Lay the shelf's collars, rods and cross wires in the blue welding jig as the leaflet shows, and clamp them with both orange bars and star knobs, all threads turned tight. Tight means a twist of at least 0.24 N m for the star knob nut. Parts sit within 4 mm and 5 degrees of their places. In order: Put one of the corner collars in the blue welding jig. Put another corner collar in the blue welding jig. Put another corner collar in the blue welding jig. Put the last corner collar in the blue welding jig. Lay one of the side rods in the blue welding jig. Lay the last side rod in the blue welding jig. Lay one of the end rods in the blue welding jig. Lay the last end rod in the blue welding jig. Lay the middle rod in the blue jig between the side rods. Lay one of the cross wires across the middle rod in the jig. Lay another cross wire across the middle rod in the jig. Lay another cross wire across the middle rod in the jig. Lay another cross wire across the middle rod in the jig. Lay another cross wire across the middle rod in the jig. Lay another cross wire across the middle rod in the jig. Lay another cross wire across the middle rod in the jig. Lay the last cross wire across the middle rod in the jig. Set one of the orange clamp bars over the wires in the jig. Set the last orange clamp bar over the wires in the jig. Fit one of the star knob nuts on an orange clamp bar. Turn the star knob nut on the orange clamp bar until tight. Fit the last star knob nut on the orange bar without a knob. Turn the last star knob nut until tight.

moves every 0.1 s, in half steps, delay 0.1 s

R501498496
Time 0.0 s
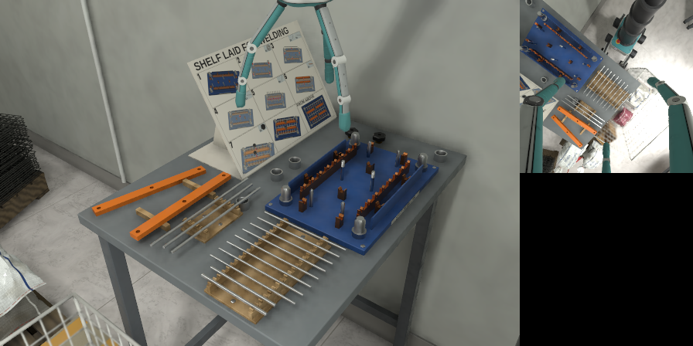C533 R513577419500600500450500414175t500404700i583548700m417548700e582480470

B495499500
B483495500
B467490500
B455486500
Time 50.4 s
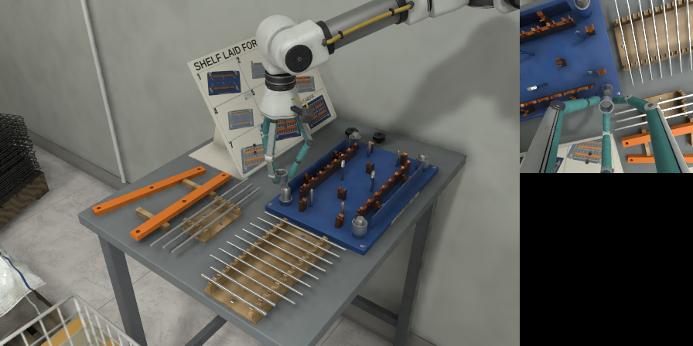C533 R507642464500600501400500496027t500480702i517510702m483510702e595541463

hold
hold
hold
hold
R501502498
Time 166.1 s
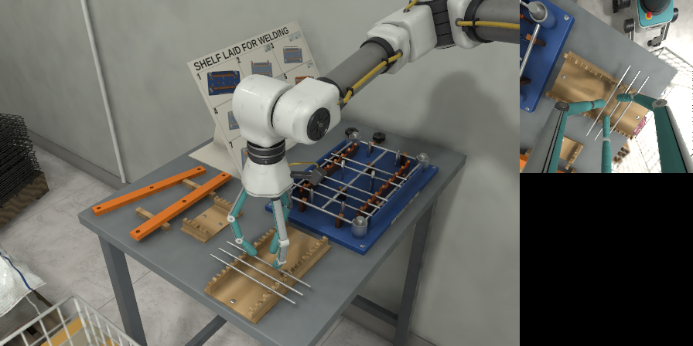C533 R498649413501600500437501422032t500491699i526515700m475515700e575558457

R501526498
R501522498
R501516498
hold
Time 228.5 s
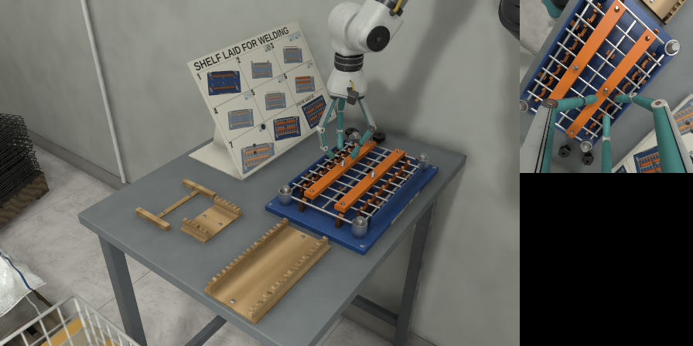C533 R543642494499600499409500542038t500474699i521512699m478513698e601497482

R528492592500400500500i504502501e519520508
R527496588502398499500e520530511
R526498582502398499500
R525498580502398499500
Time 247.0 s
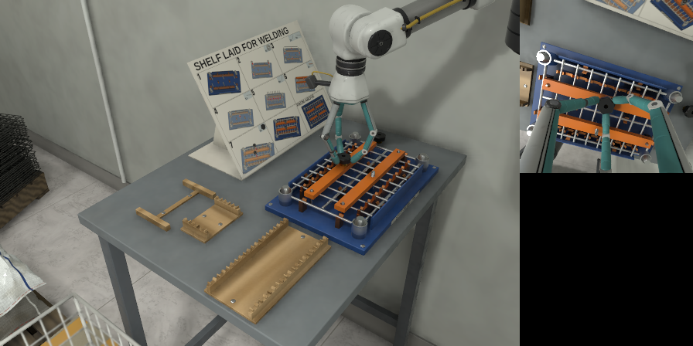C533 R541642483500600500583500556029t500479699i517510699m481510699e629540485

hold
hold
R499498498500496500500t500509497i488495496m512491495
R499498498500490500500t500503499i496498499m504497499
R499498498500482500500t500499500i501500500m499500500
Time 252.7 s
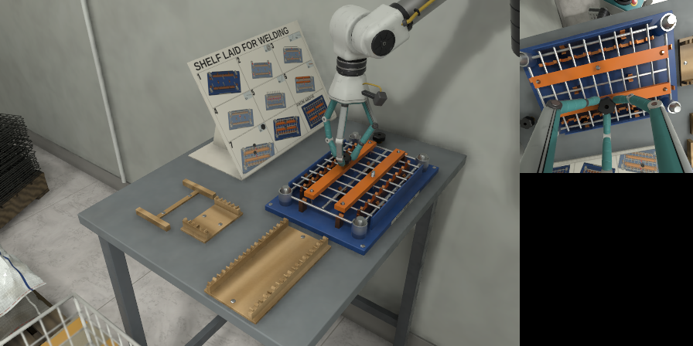C533 R542643483500600500400500507029t500480699i518510699m482512699e623525486

R500498500500640500500e513532501
R500498500500640500500
R500498500500640500500e510534499
R500498500500638500500
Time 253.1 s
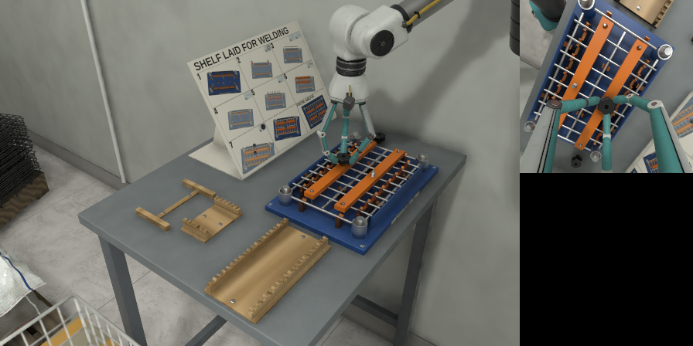C533 R541643483500600500438500578029t500480699i518510699m482512699e625530486

R500498500500640500500e512534499
R500498500500640500500
R502498499500640500500e508536498
R502498499500640500500
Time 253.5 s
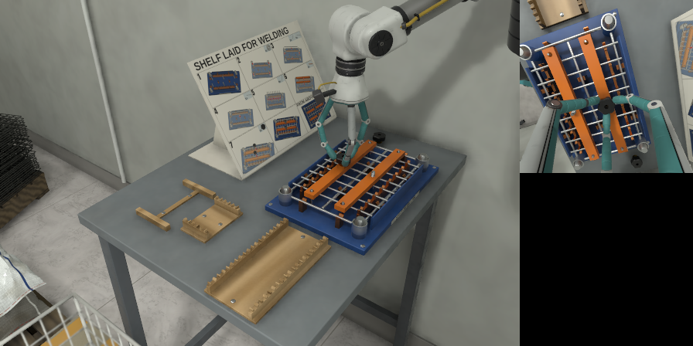C533 R541643483500600500515500599029t500480699i518510699m482511699e627535485

R502498499500640500500e512534497
R502498499500632500500t500512497i485495495m514488495
R502498499500594500500t500514496i483494494m516487493
Ri482494494m517487493
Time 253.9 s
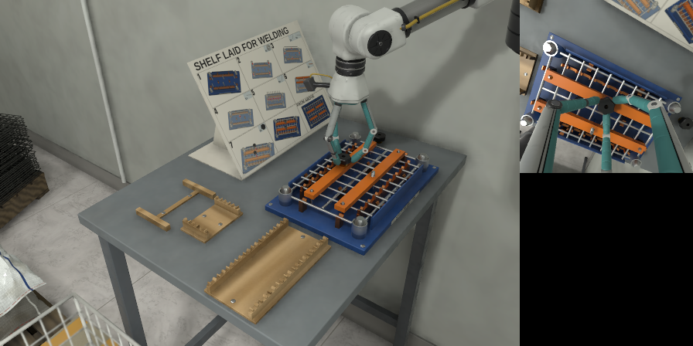C533 R541643483500600500579500561029t500480699i518510699m481511699e629540485

hold
Rm517488493
hold
Rt500511497i487495496m513491495
R501498498500496500500t500504499i496498499m505497499e498508501
R501498498500490500500t500499500i501500500m499500500
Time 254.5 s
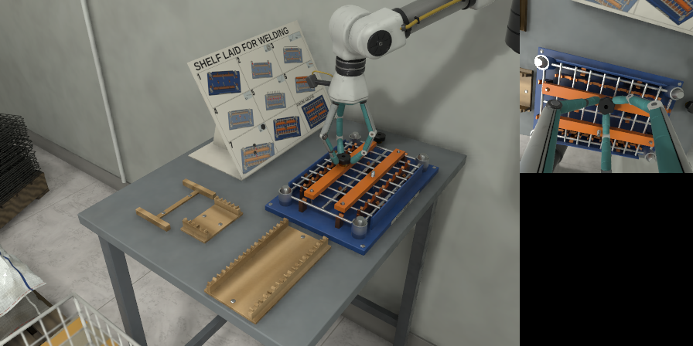C533 R541643483500600500583500556029t500479699i517510699m481511699e629540485

R501498498500480500500t500499500i501501500m499501500
R501498498500470500500t500499500i501501500m499501500
R501498496500448500500t500498500i502502500m498502500e495488503
R501498496502424499500t500497500i503502500
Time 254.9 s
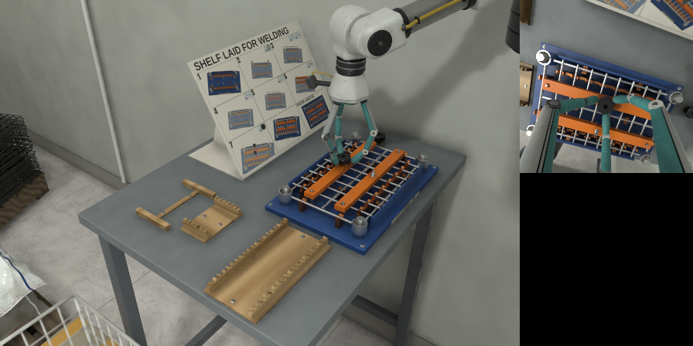C533 R541643483500600500576501566033t500477700i519511699m479512699e629539485

R499498496502398499500i502501500e487482505
R499498498500378500500
R499498498500366500500i501500500e485480504
R499496498500362500500
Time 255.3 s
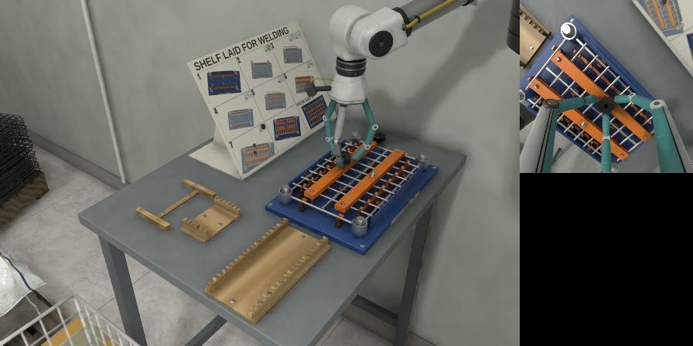C533 R542643483500600500525500597039t500474700i522512699m477513700e627535485

R499496496500360500500e485480504
R499498498500360500500
R499498498500360500500e485478504
R499498498500362500500
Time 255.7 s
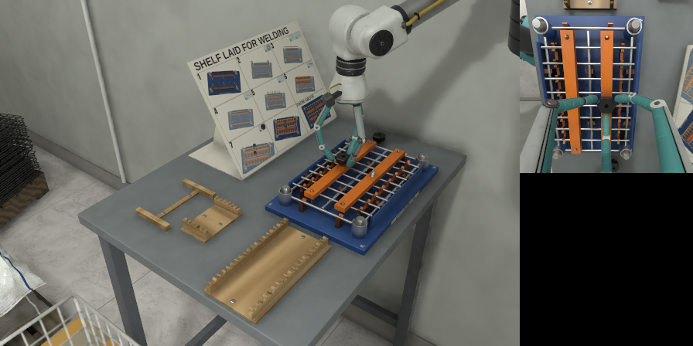C533 R542643483500600500445500584039t500474700i522513699m477513700e625530486

R499498498500362500500e485476504
R499498498500360500500
R499498498500360500500e488480503
R501498498500360500500
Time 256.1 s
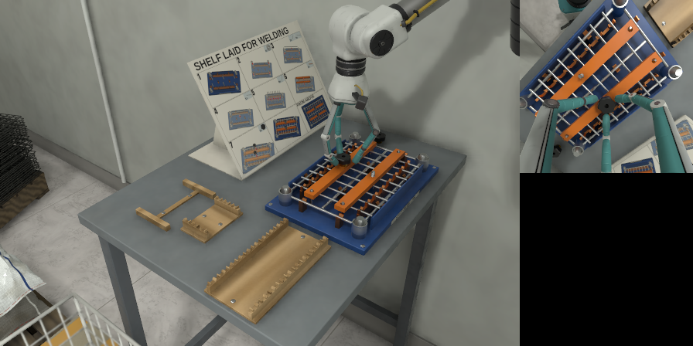C533 R541643483500600500401500517039t500474700i522513699m477513700e623525486

R499498496500362500500e482482503
R499498498500360500500
R499498496500360500500e484482502
R499498498501360502500
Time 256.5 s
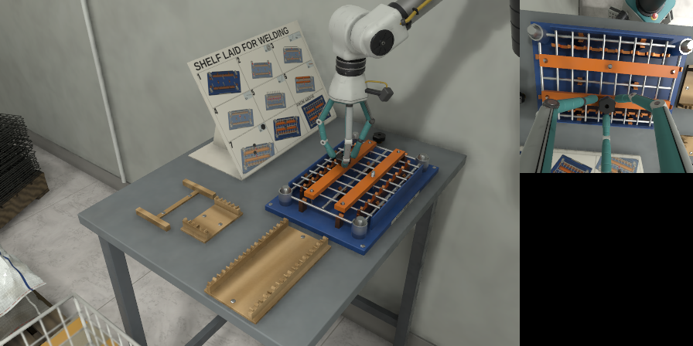C533 R541643483500600500421500439039t500474700i522513699m477513700e620521486

R501498498501362502500e488486501
R499498498501360502500
R499498496502360499500e482484503
R499498496502360499500
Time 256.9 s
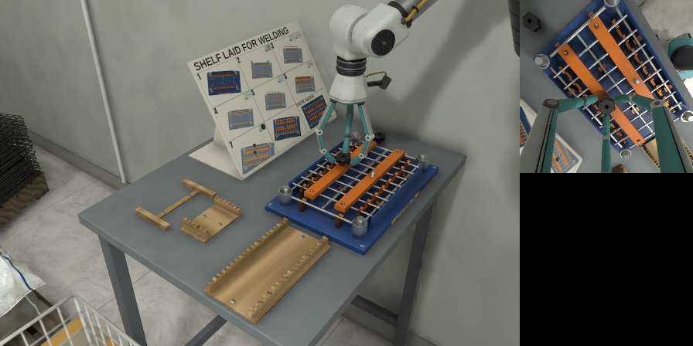C533 R541643483499600499491499400039t500474700i522513699m477513700e618518486

R501498496502362499500e482484501
R501496498500362500500
R499498498500360500500e482482501
R500498500500368500500e486486502
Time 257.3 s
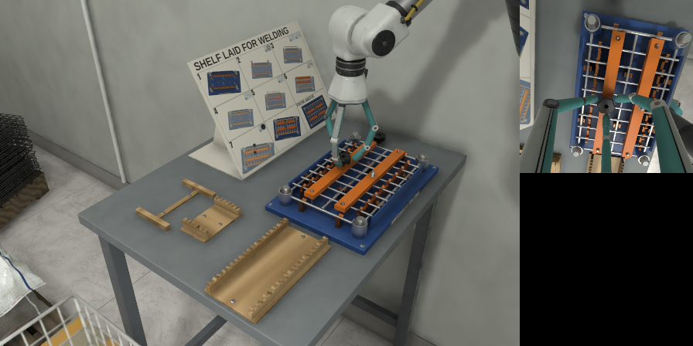C533 R542643483500600500567500426039t500474700i522513699m477513700e615514486

R499498498501406502500
R499498498500450500500
hold
hold
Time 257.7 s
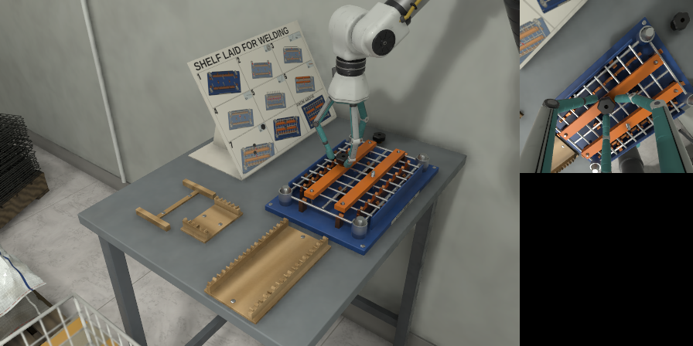C533 R542643483500600500595500469039t500474700i522513699m477513700e614513486

hold
R501498498500506500500t500503500i498499500m503499500
R501498498501514502500t500505500i496498500m505498500
R501498498500524500500t500505500
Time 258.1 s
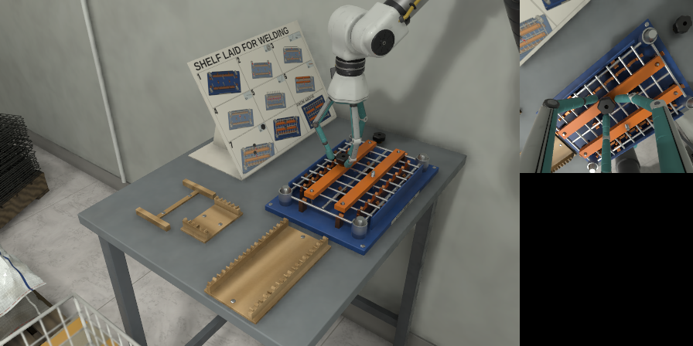C533 R541643483500600500595500468036t500476700i521512699m479512700e614513486

R501496498500536500500t500505500i496498500m504497500
R499496498500552500500t500501500i496498500m500499500e503514503
R499498498500570500500t500504499i496498499m504496499
R499498498500596500500t500509497i489494496m511492496e507520504
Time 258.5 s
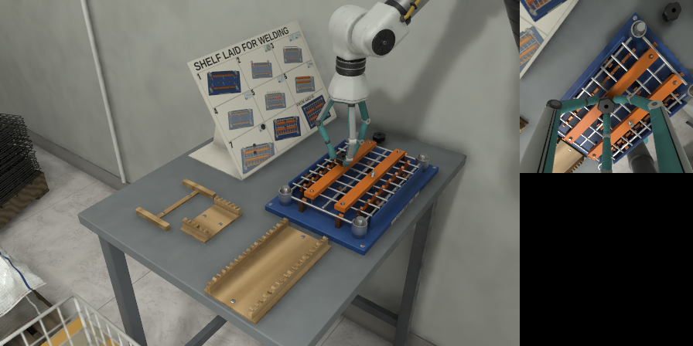C533 R541643483500600499585500447032t500478700i519510700m481512700e616514486

R501498498500618500500t500511496i487494495m514491495
R499498498500634500500e511524503
R501498498500638500500t500509497i487494496
R501498498499640498500e509528504
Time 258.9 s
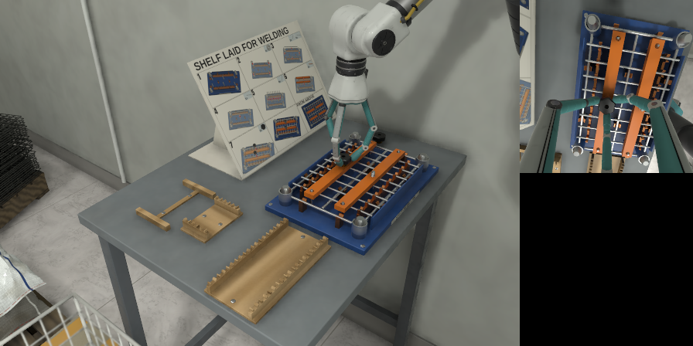C533 R541643483499600500532500405029t500480699i519510699m482512700e618517486

R501498498499640498500i487495496e509528504
R499498496499640498500
R499498496500640500500e513526503
R499498496500640500500
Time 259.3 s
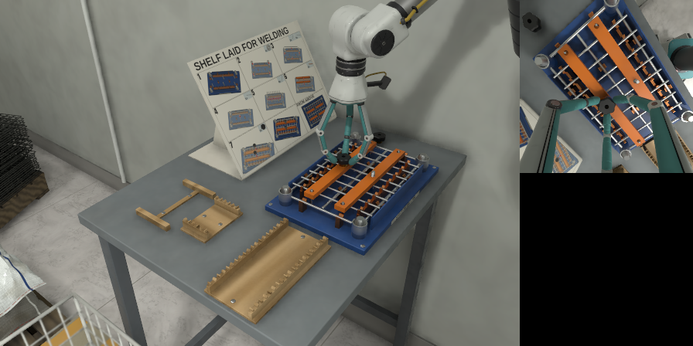C533 R542643483500600500452500412029t500480699i519510699m482512700e620520486

R499498498500640500500e509530502
R499498498500640500500
R499498498500640500500e511530501
R499498498500640500500e511530501
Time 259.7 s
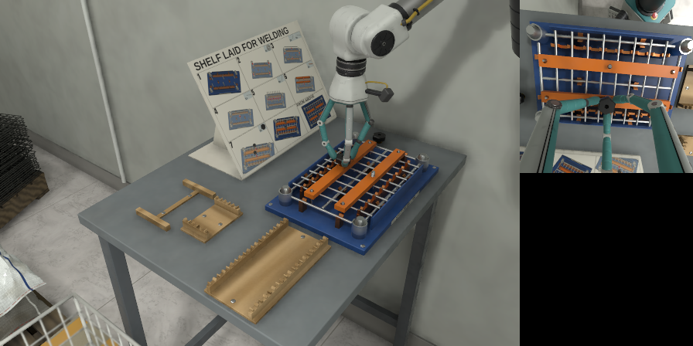C533 R542643483500600500403500476029t500480699i519510699m482512699e622524486

R499498498500640500500t500509498i486496496m512491496
R499498498500640500500e511528501
R499498498500640500500t500510497i485496495m512491495e506532500
R499498498500640500500t500511497i483494495m514490495
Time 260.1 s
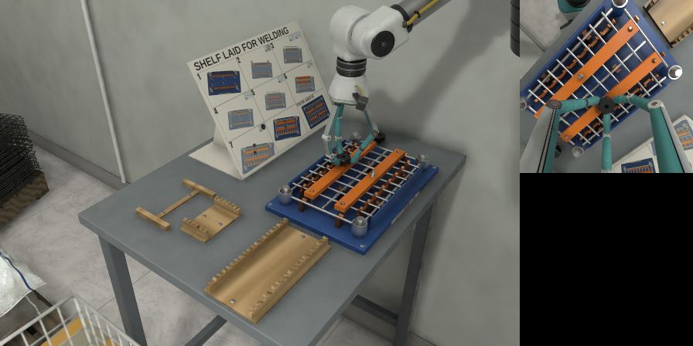C533 R542643483500600500417500555029t500479699i519510699m482511699e625529486

R500498500500640500500t500509498i486496496m512491496e508532500
R500498500500640500500t500510497m513491495
R500498500500640500500t500511497i484495495m515490495e512534499
R502498499500640500500t500513496i482494494m517490494
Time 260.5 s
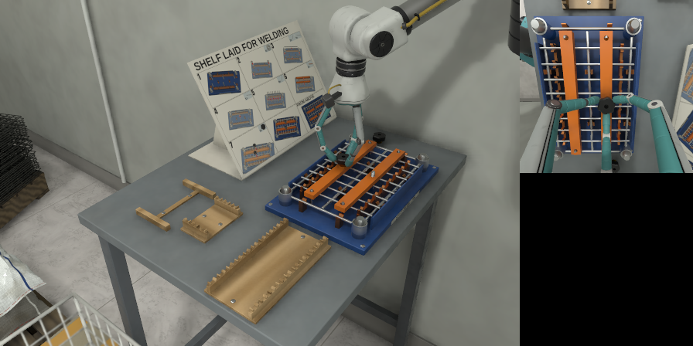C533 R541643483500600500485500599029t500479699i518510699m482511699e627534485

R499498498500640500500t500514496i481493494m517489494e510536497
R501498498500640500500
R501498498500632500500e512534497
R502498499500594500500
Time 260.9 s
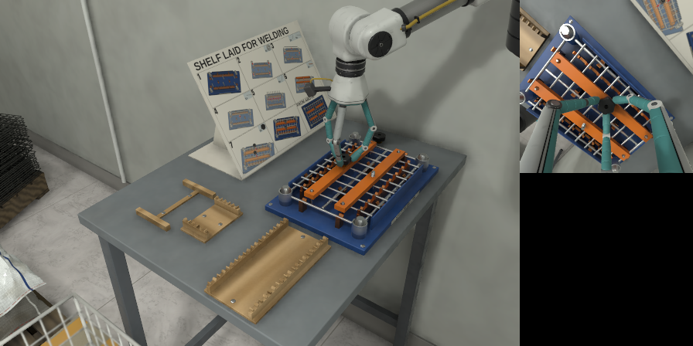C533 R541643483500600500562500578029t500479699i518510699m482511699e629539485

R501498498500550500500
hold
hold
Rm518490493
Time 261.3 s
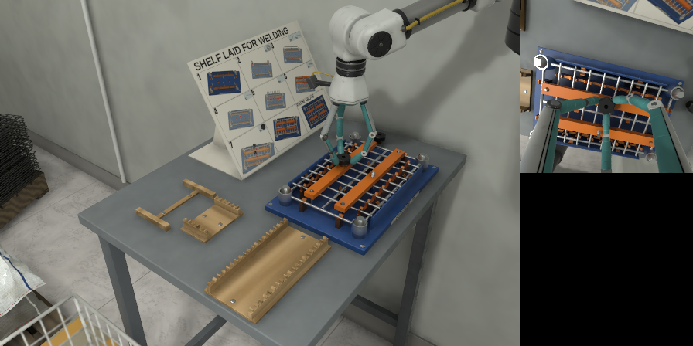C533 R541643483500600500584500555029t500479699i518510699m482510699e629541485

R501496498500498500500t500510497i486495495m514493495
R501496498500494500500t500503499i495498499m505497499
R501498498500490500500t500499500i501500500m499500500
R499498498500480500500t500499500i501501500m499501500
R499498498500470500500t500499500i502501500m499501500
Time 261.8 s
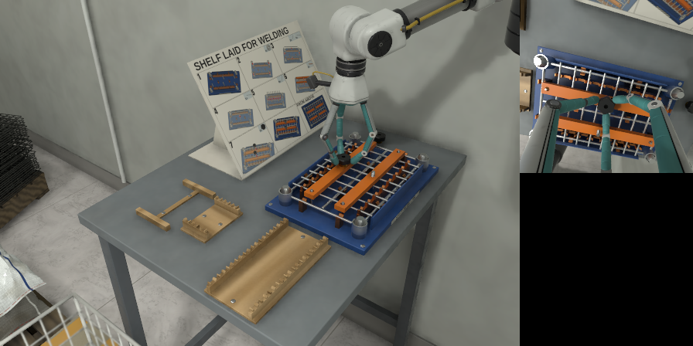C533 R542643483500600500582500558032t500477699i519510699m480510700e629540485

R499498498500448500500t500498500i502501500m498502500e495492503
R501498498500424500500t500498500i502501500m498502500
R499498496500398500500t500498500e489484505
R499498496500378500500
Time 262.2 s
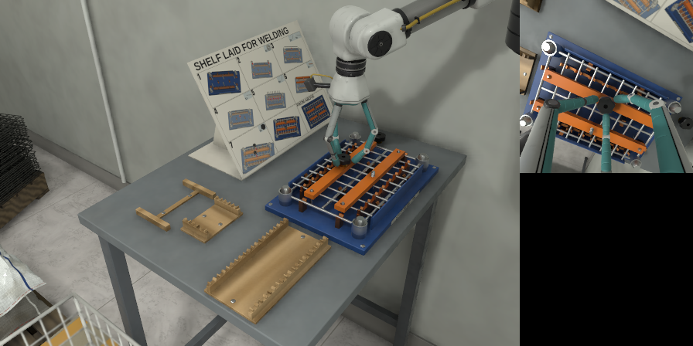C533 R542643483500600500559500581037t500475699i521512699m478513700e628538485

R499498496500366500500i501501500e487474505
R499496498500362500500
R499496498501360502500e488476503
R499498498501360502500
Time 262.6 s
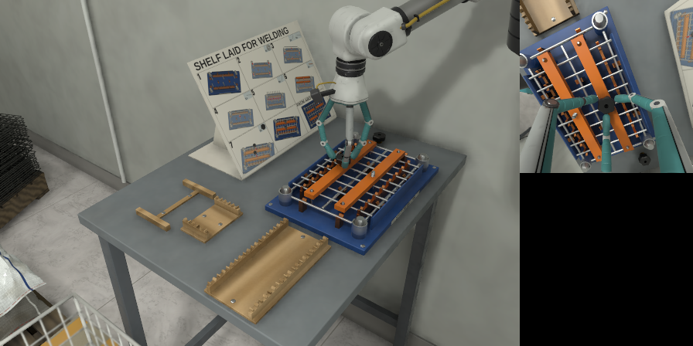C533 R542643483500600500485500599039t500474699i522513699m478513700e626532486

R499498496500360500500e485478504
R501498498502360499500
R499498498502362499500e485480504
R499498498500362500500
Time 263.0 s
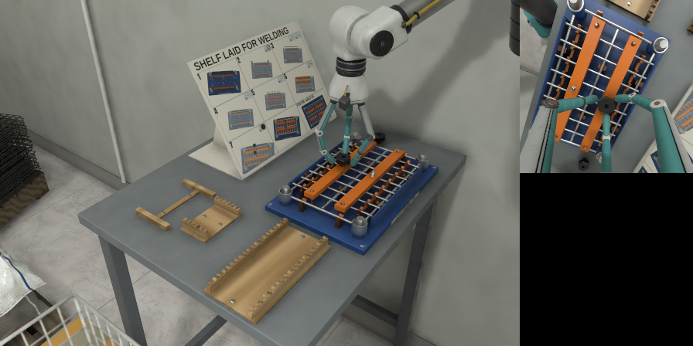C533 R542643483500600500417500555039t500474699i522513699m478513700e624528486

R499498496500362500500e486480504
R501498498500360500500
R499498498500360500500e484480502
R499498498502360499500
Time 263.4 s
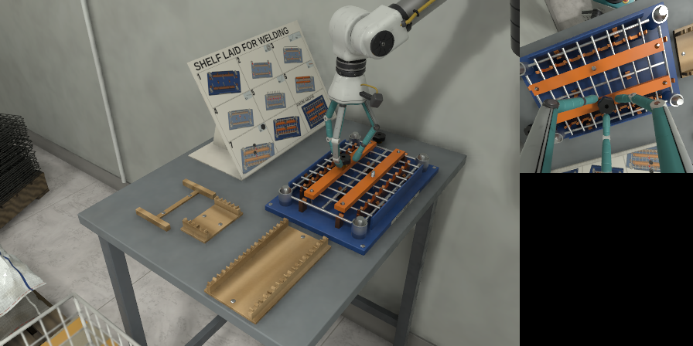C533 R542643483500600500403500477039t500474699i522513699m478513700e622523486

R499498498500360500500e482482503
R499498496500360500500
R499498498500360500500e484484502
R499498498501360502500
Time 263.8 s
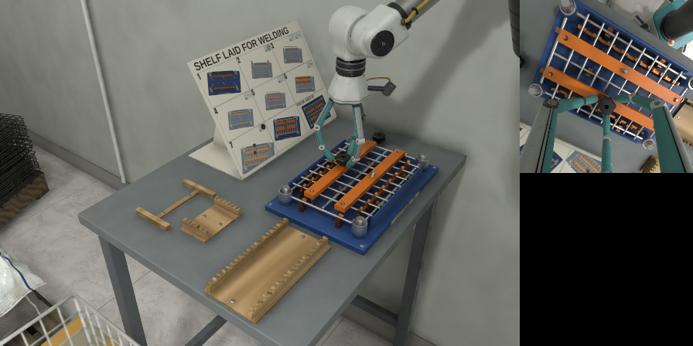C533 R541643483500600500451500413039t500474699i522513699m478513700e619519486

R501498498501360502500e484484500
R501498498500362500500
R499496496502362499500e482484503
R499498498502362499500
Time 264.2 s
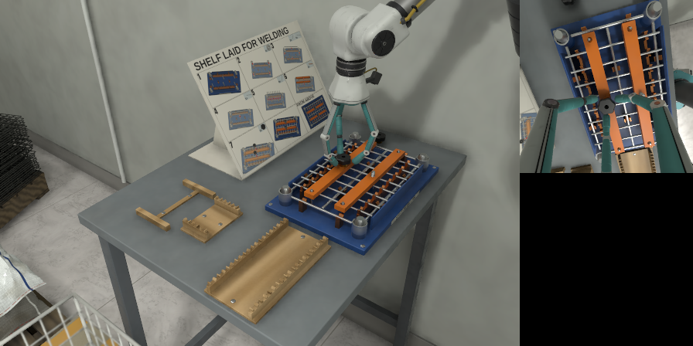C533 R542643483500600499531499405039t500474699i522513699m478513700e616515486

R499498498501360502500e484486500
R501498498500368500500
R499498498500406500500
R499498498500450500500e492498502
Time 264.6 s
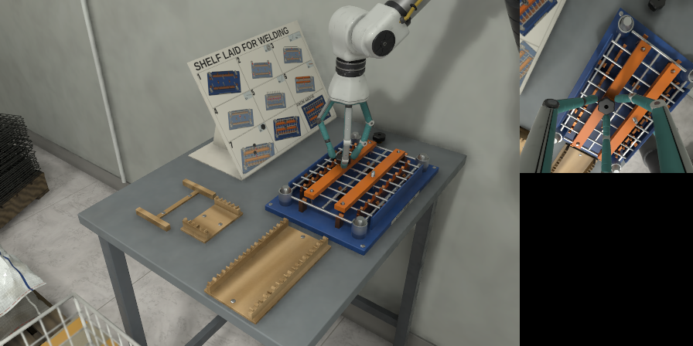C533 R542643483500600500590500456039t500474699i522513699m478513700e614512486

hold
hold
hold
R501496496502506499500t500503500i498499500m503498500
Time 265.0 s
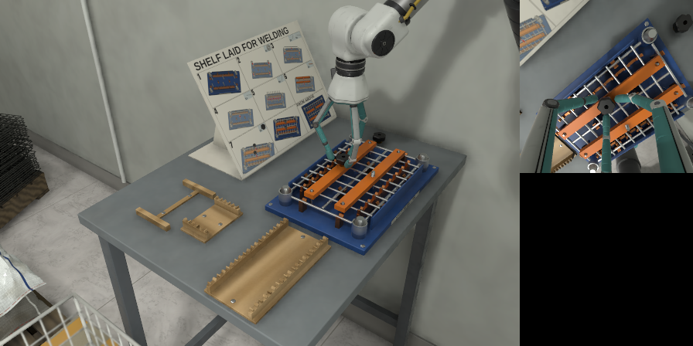C533 R541643483500600499595500469039t500474699i522513699m478513700e614512486

R501498496502514499500t500505500i496498500m505497500
R501498498500524500500t500505500i496498500
R499498498500536500500t500505500i496498500m505497500
R499498498500552500500t500501500i499500500m501499500e505514503
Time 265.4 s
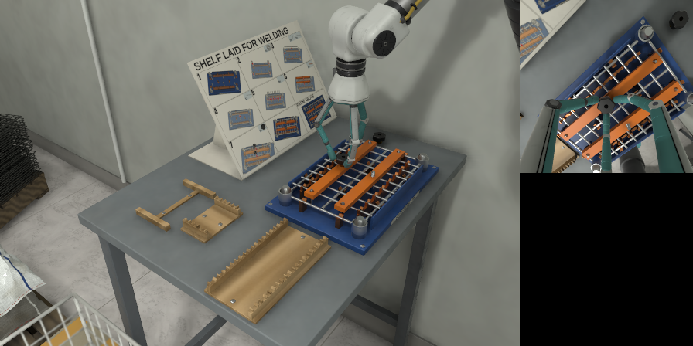C533 R542643483500600500592500460032t500478700i520511700m481512700e614512486

R499498498500570500500t500508497i490495497m510493496
R501498498500594500500t500516494i480489492m520486491e509520504
R502498499500612500500t500521492i473485488m526483488
R501498498500626500500i474486489e511522503
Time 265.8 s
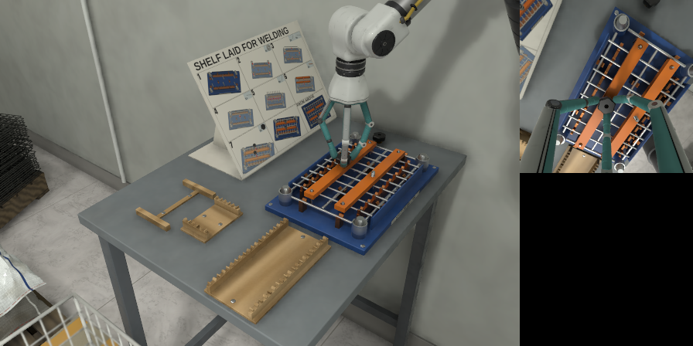C533 R541643483500600500566500425029t500479699i518510699m483511699e616515486

R501498498500630500500t500516495i478488492m521485491
R501496498500632500500t500513497i482491494m518487493e513528503
R501496498500632500500
R499498498500632500500t500513496m518487493e511528503
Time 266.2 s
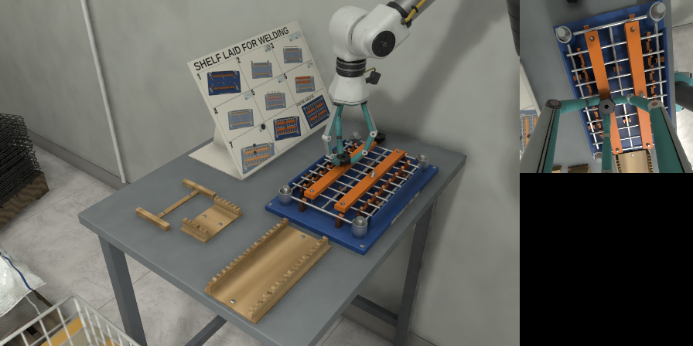C533 R541643483500600500496500400029t500480699i518510699m483511699e619518486

R501498498500632500500
R499498498500632500500e507528502
R499498498500632500500
R499498498500632500500e507530502
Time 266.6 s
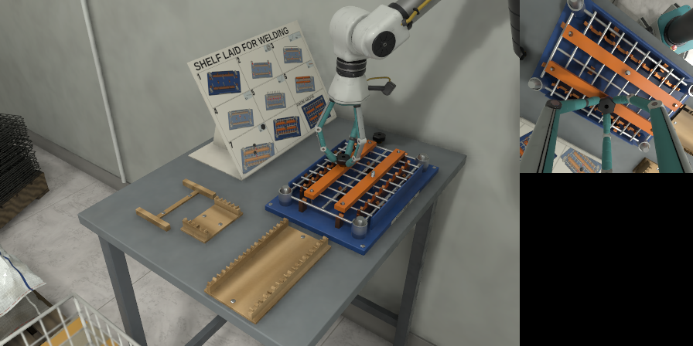C533 R541643483500600500427500432029t500480699i518510699m483511699e621522486

R499498498500632500500
R499498498498632501500e511530501
R499498498498632501500e511528501
R499498498500632500500e511530501
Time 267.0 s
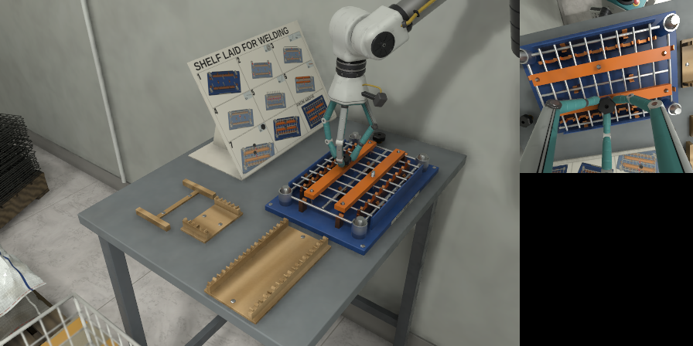C533 R541643483500600500400500504029t500479699i519510699m483511699e623526486

R499498498500630500500
R499498498500618500500e506528500
R499498498500604500500i480492493m516487493
R499498498500594500500t500515496i479492493m517485493
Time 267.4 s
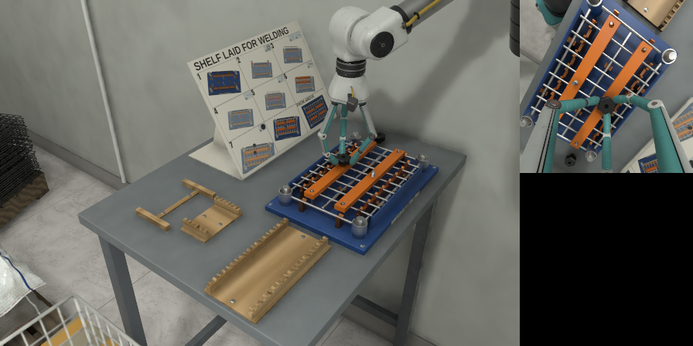C533 R541643483500600500429500570029t500479699i519509699m483511699e625530486

R499498498500590500500t500517495i476491492m519484492e504520501
R499498498500590500500t500519494i473490490m522482490
R499498498500588500500t500520493i472490489m523481489e508524500
R499498498500588500500
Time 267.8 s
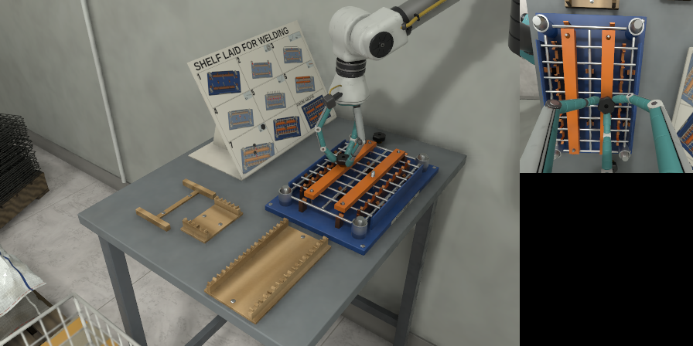C533 R542643483500600500474500597028t500479699i519509699m484511699e626533486

R499498498500586500500i471490489e504526499
R499498498500570500500t500520494m521480490
R499498498500552500500i470492490m521479490
R498498499500538500500i469493489m520478490
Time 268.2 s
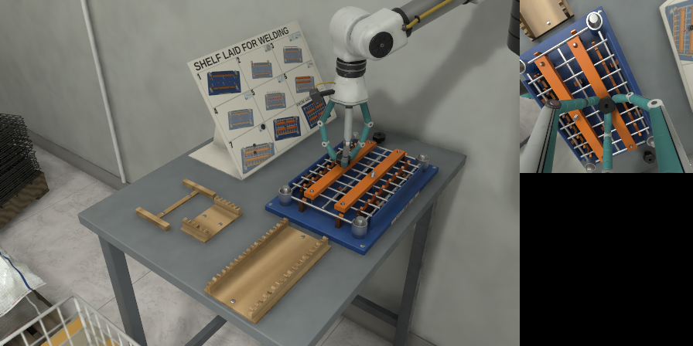C533 R542643483500600500520500598028t500479699i520508699m485512699e628536485

R499498498500498500500
Ri469494489m519477490
hold
hold
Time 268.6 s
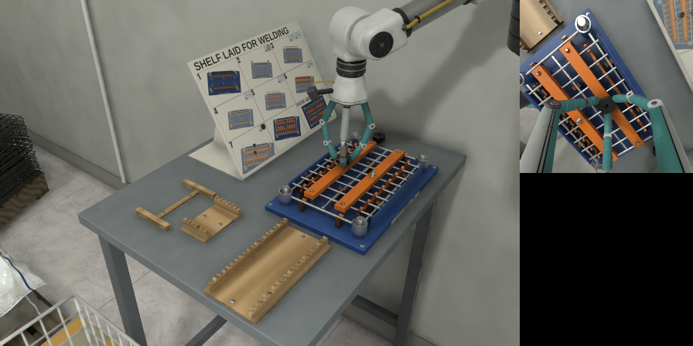C533 R542643483500600500522500598028t500480699i519509699m484511699e627535485

hold
R499496498t501518495i474490491m520483491
R499494498t500508498i487497497m508490497
R499488498t500499500i500501500m499500500e500506500
R502480501500500500500i501501500e503504497
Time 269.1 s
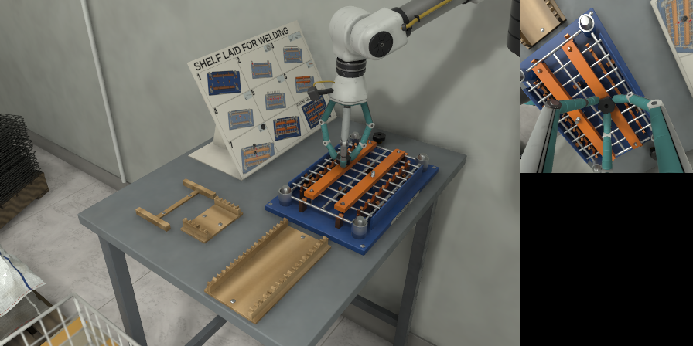C533 R542643483500600500521500598030t500478699i520509700m483512700e627535485

R513472517500490500500t500499500i501501500m499501500e514498492
R529470538500478500500t500499500i502501500m499501500e529484486
R548474574500454500500t500498500i503502500m497502500e540480479
R565482599500434500500t500496500i504503500m493503500e543476476
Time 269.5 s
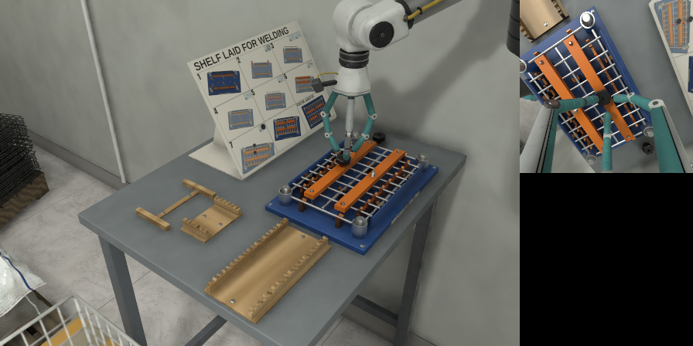C533 R546639489500600500510500600035t500476699i522511699m481513699e632533483

R575488615500414500500t500496500i503503500m494502500e541478475
R578492618502404499500t500497500e532482479
R576496619502398499500e519492487
R574498617502396499500i500501500e511498493
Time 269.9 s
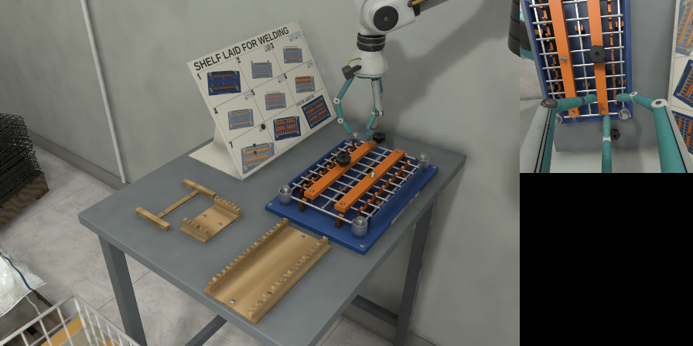C533 R559638509500600499458500591045t500471699i525514700m475515700e639530478

R573506611502402499500e502506499
R568516602502410499500e499514502
R557532584502424499500e492526508
R544546567502438499500e481530515
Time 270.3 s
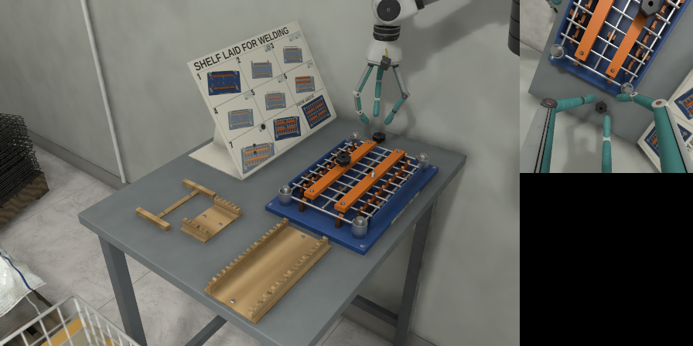C533 R571640528500600500417500556045t500471699i525514700m475515700e641531477

R525556541502456499500e472520520
R514554523502470499500e464502522
R506536507502482499500e468494519
hold
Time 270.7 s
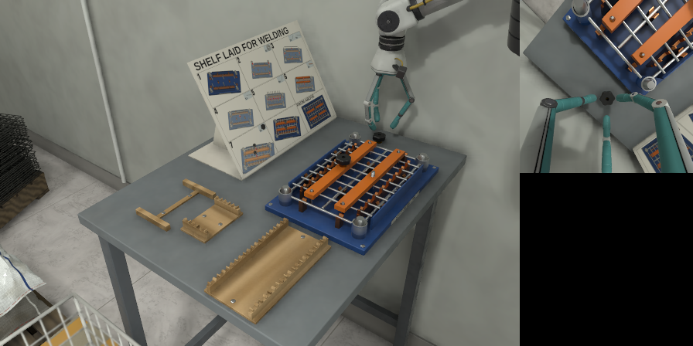C533 R575650534500600500407500537045t500471699i525514700m475515700e637532480

hold
hold
hold
hold
R497496497
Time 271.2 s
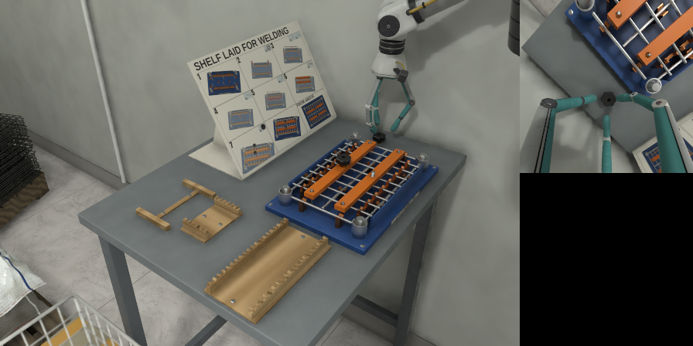C533 R575650534500600500407500536045t500471699i525514700m475515700e637531480

R497496495
hold
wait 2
R497508495499496498500
R494518491499492498500
